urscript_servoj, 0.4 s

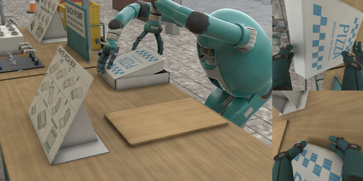R joints 133 47 -98 70 -68 37 -51, 732 20 77, 44 52 -73, 25 -85 -46, 59, tips 0 -39 145, 12 38 146, -12 37 146. L joints 138 46 -72 101 -83 96 86, 497 -5 137, 24 -1 -97, 97 -1 24, 126, tips 0 75 145, 12 -74 146, -12 -74 147. Torso joints 303. Base. Camera 1270 1653 647, -37 -85 -37, -92 39 0
servoj([2.3271, 0.8215, -1.7119, 1.2196, -1.1853, 0.6508, -0.8854]) # right
rq_move(136) # right
set_thumb([0.000, -0.039, 0.145]) # right
set_index([0.012, 0.038, 0.146]) # right
set_middle([-0.012, 0.037, 0.146]) # right
servoj([2.4006, 0.8001, -1.2621, 1.7629, -1.4528, 1.6676, 1.4925]) # left
rq_move(0) # left
set_thumb([0.000, 0.075, 0.145]) # left
set_index([0.012, -0.074, 0.146]) # left
set_middle([-0.012, -0.074, 0.147]) # left
set_torso([0.303])
set_base([0.000, 0.000, 0.0000])

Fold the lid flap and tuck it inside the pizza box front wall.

servoj([2.3256, 0.8206, -1.7124, 1.2184, -1.1851, 0.6489, -0.8823]) # right
rq_move(135) # right
set_index([0.012, 0.037, 0.147]) # right
set_middle([-0.012, 0.037, 0.147]) # right
servoj([2.3589, 0.7801, -1.2865, 1.6687, -1.5068, 1.6364, 1.3970]) # left
rq_move(7) # left
